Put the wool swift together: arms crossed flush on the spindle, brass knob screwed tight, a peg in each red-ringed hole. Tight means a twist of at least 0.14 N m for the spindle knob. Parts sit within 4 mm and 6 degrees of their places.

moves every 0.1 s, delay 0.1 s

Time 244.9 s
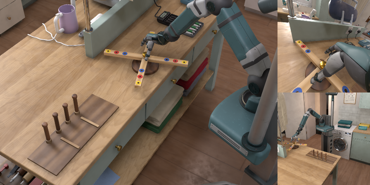C546 R508818624456589492481499598068t515490624i515603625m506544574e577704559

R471499469500496504500t500508502i500492502m500500499
R471499468500495504500t500505500i500495500m501500500
R470499467499495504500t500507501i500493501m500500499
R470499467499496505500t500516502i500484502m500500497
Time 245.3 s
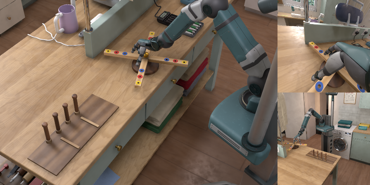C546 R496817612452587489475498597057t516498625i515595626m506544574e572704554

R470500467499496505500t500502499i500499499m500500501
R470500467499495505500t500505500i500495500m500499500
R470499467499495504500t500494498i500506498m500500502
R470499468498496504500t500500499i500499499
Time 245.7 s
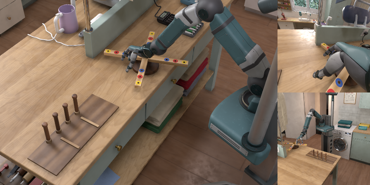C546 R484817598447583484469498595047t516504625i515588626m506543573e567705549

R470499468498496505500
R470499468499496505500t499503500i500496500
R470499467499495504500t499505500
R470499467498495504500i500495500
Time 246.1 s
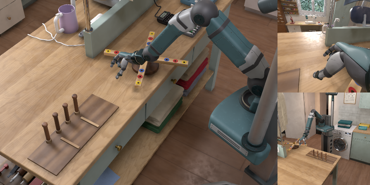C546 R472816585443580479463498593045t515505625i515586625m506544574e562707544

R470499468498496504500t501515499i501484499m500500498
R471499468498496505500t500504500i500495500m500499500
R471500468498496505500t500503500i499499500m500500501
R470500467497496504500t500506499i500493499m500500499
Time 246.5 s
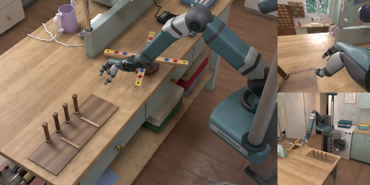C546 R460816572440575473458498591032t515513624i515578625m506543574e557711539

R470499468497496504500t501518498i502480497m500500497
R471499468497496504500t500504500i500497500m500500501
R471499468498496504500t500501500i500501500m500500502
R471499468497496504500t499496501i498506501
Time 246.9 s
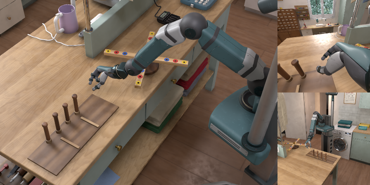C546 R448816559438571467453499588020t515522624i516570625m506543574e551715533

R474499472497497504500t500500501i499502501
R479500477498498503500t500499501i499502501
R485499484499498502500t500506499i500495499m500500499
R491500490499499502500t500501500i500499500m499500500
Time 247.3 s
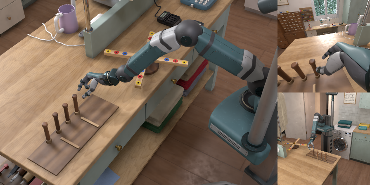C546 R439815549437568463449500586021t515522625i515571625m506543574e548719529

R496499495m500500501
Rm500500501
hold
hold
hold
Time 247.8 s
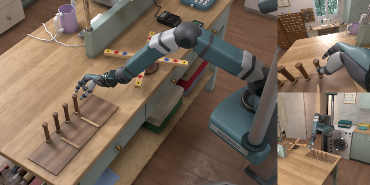C546 R438815548436567462449500586020t515522625i515571626m506543575e547719529

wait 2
R497507498
R493514496500499500500t500503500i500498500
R490519494t500502500
R490518494500499500500
R493514496500499500500t500506499i500494499m500500499
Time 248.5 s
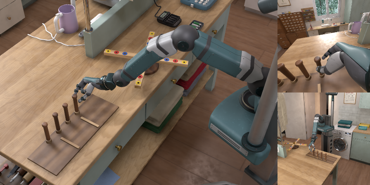C546 R435821546436567461448500585018t515524625i515570626m506543575e544726528

R496508498t500501500i500498500
hold
hold
Rm500500501
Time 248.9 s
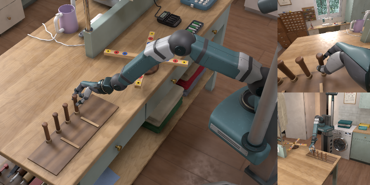C546 R433824545437567461447500585015t515526625i515568626m506543574e543728528

Rt500505500i500495500
hold
Rt500506500i500494500
Rt500505500i500494500
Rt500505500i501494500
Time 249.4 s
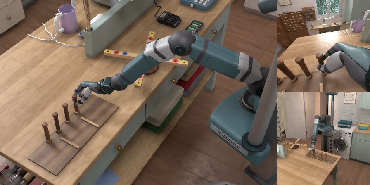C546 R433824545436567461447500585007t515531625i515563626m506543574e543728528

Rt500501499i500497499
Rt500508497i501491497m500500498
Rt501516494i502485494m500500497
Rt502521493i503481493m500500497
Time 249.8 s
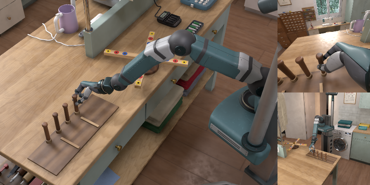C546 R433824545437567461447500585005t515532624i516560626m506543574e543728528

R500500499m500500497
Rm500500497
R500500500m500500497
Rm500500497
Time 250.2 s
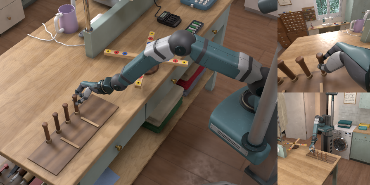C546 R433824545437567461447500585004t515533624i516560625m506544569e543728528

hold
Rm500500497
hold
Rm500500497
R500496500
R500487500m500501497
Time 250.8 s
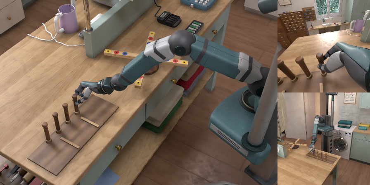C546 R433823545437567461447500585004t515533624i516560626m507544565e543728528

R504480505
R510477513500502500500
R519481525500504500500
R526487536500506500500
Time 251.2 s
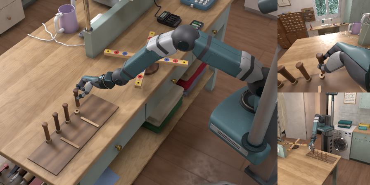C546 R437815550435567463450500587004t515533624i516560626m507545563e547720530

R531492543500508500500
R533494545500508500500
R534494545500509500500
R534494545500509500500
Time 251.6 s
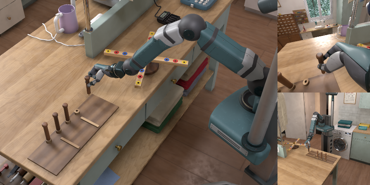C546 R450812568431567471460500592004t515533624i516560626m507545563e553714537

R533493546500509500500
R534494546500509499500
R534494546500509499500
R534494546500509500500
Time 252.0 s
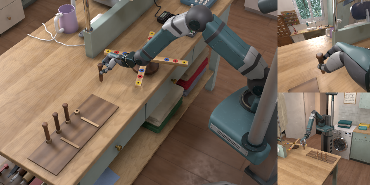C546 R463810587429567479472500596004t515533624i516560626m507545563e560709543

R534494546500509500500
R534494546500509500500
R534493546500509500500
R534493546500510500500
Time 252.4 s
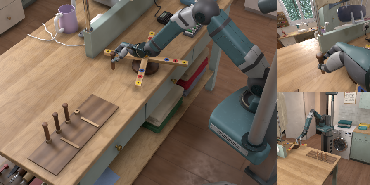C546 R476807606426567489485500599004t515533624i516560626m507545563e567707550

R535495545500510500500
R535496545500509500500
R534496546500509500500
R534496546500509500500
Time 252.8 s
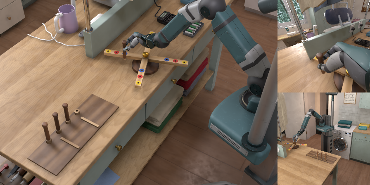C546 R490805624425567499498500600004t515533624i516560626m507545563e573706556

R535498546500509500500
R535499546501509500500
R535500546500509500500
R535501546500509500500
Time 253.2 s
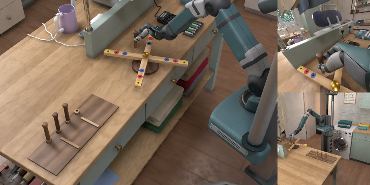C546 R503805643426567508511500599004t515533624i516560626m507545563e578707563

R534502545500509500500
R533502544501508500500
R530503539500507500500
R524503531500506500500
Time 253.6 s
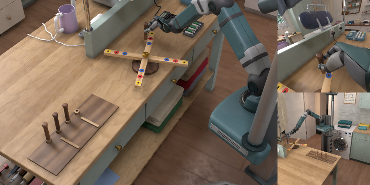C546 R516806660427567517522500597004t515533624i516560626m507545563e583711570

R517502522500504500500
R511501515
R507501508501501500500
R504501503500501500500
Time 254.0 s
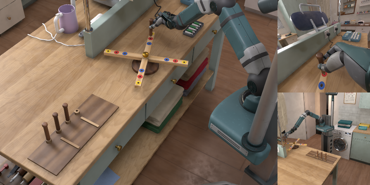C546 R521806667428567520526500597004t515533624i516560626m507545563e585714573

hold
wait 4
R500499500
hold
hold
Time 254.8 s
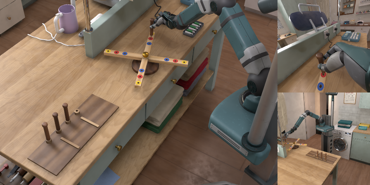C546 R521806668428567520527500596004t515533624i516560626m507545563e585714573

hold
R499503500501500500500
R499505500t503519493i503481492
R499506500
R499505500
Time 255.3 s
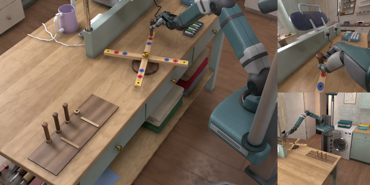C546 R521808668428566520526499596004t515533624i516560625m507545563e585715573

R500505500
R500506500
R500507500
R500506500
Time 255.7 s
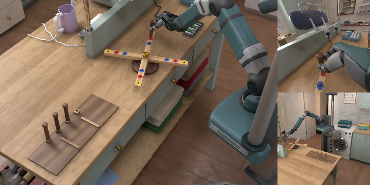C546 R521810668428566520526499596004t516533624i516560625m507545563e584716574

R500504500
hold
hold
hold
R499503500500499499500
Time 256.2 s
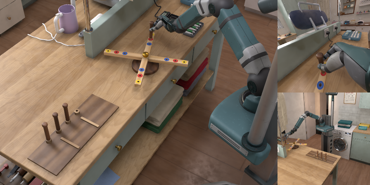C546 R521811668428566520526499596004t516533624i516560625m507545563e584717574

R499506500500499498500
R499508500
R500508500
R500506500
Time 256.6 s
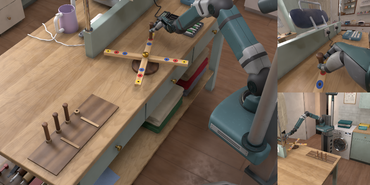C546 R521814668429568519525499597004t516533624i516560625m507545563e584719575

R500505500
hold
hold
R500500500
R500498500
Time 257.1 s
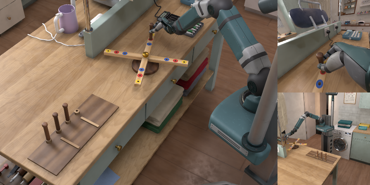C546 R521814668429567520525498597004t516533624i516560625m507545563e583719575

R500496500
R499495500
hold
hold
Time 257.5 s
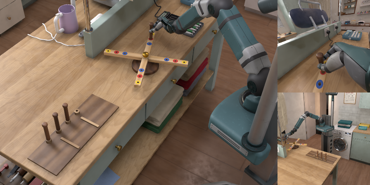C546 R521813668429568519525499597004t516533624i516560625m507545563e584718575

R500499500
hold
Rt501514496i502486495
Rt501505499i501495499
Rt500499500i500501500
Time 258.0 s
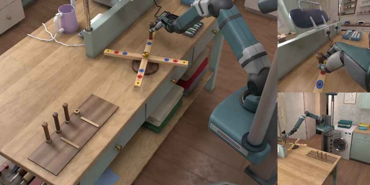C546 R521813668429568519525499597006t516532624i515560626m507545563e584718575

Rt500497500i499503500
Rt500496500i499504500
Ri500503500
Ri500503500m500500502
Rt500499500
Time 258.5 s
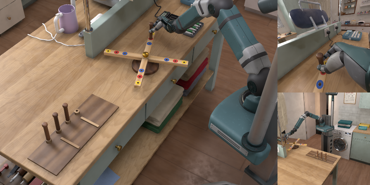C546 R521813668429567519525499597012t515528624i515565626m507545563e584718575

Rt500499500m500499507
Rm500499504
Rm500499507
Rm500500505
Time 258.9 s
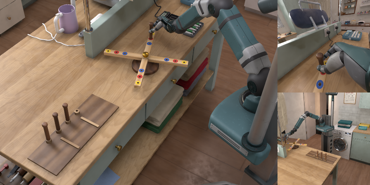C546 R521813668429567519525499597012t515528624i515566626m507543569e584718575

Rm500500505
hold
hold
R503492499t500497500i500503500
R506484498t500495500i500505500
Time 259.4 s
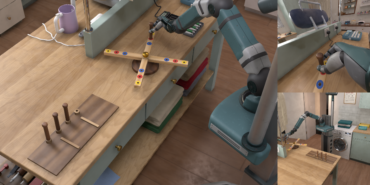C546 R521813668429568519525499597012t515527624i515566626m507543574e584717574

R508474496500501500500
R507467495
R502457493
R494452489500498500500
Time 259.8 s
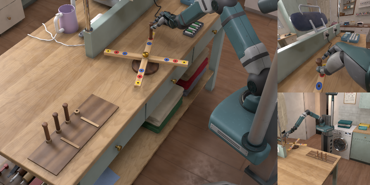C546 R523801666429567520526499597019t515523624i515571626m507543574e587708569

R483461477500496500500
R474477466499494500500
R468494458499492500500
R465504455500491500500
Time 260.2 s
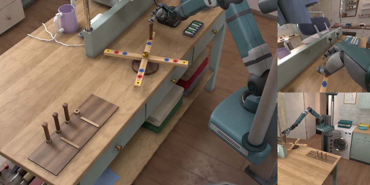C546 R516788656428567516520499598019t515523624i515571626m507543574e587699560

R464510454500491500500
R464511454500491500500
R464511453500491500500
R465511453500491500500
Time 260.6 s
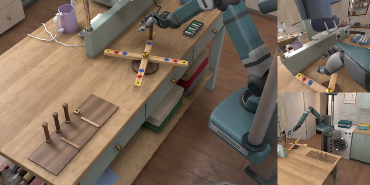C546 R502791637426567506508499600019t515523624i515571626m507543574e581698555

R464511453499490500500
R464511453499490500500
R464510453500490500500
R465510453500490501500
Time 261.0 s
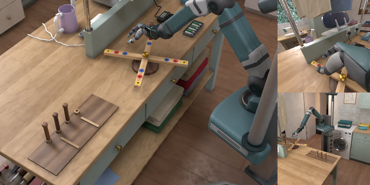C546 R488796618426568496494499600020t515523624i515571626m507543574e575699550

R465510453500490501500
R464510453499490500500
R464510453499490500500
R465511453500490500500
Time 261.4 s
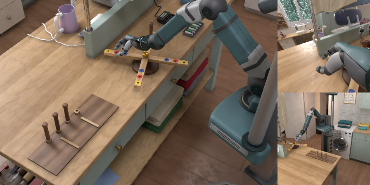C546 R474800599428567486481500598020t515523624i515571626m507543574e568702545

R466511453500490500500
R465511454500491500500
R465510453499491501500
R465511453500491501500
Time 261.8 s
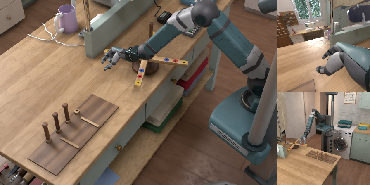C546 R461805580430567476468500595020t515523624i515571626m507543574e560706539

R466510453500491500500
R466510453500491500500
R466511453500491500500
R466511453500491501500
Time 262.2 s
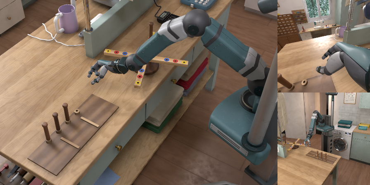C546 R447809561434567467456500590020t515523624i515571626m507543574e552713532

R467511454500492500500
R469510456499492500500
R474508463499494500500
R480506472500495501500
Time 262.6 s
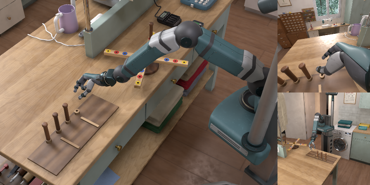C546 R434814542438567460446500584020t515523624i515571626m507543574e546721526

R487504482500497501500
R493502488
R497501494500499500500
hold
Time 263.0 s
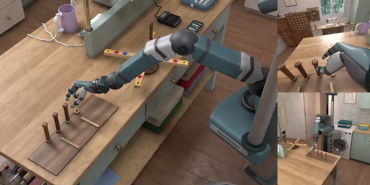C546 R429815535439567457443500582020t515523624i515571626m507543574e544724523

hold
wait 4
R497507498
R493514495500499500500t500502500i500498500
R491519493t500501500
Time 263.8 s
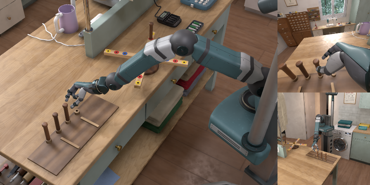C546 R428817534439567457442500582019t515523624i515571626m507543574e543727523

R491517494500499500500
R494512496t500506499i500494499m500500499
R497507497t499500500i500499500m499500500
R498503499t500505499i500494499
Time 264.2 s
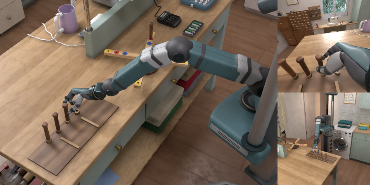C546 R425823532440567456441500581014t515526624i515567625m507543574e540732522

R500501500500500500500t500499500i500502500m500500501
hold
Rt500502501i500497501
R500500500i500496500
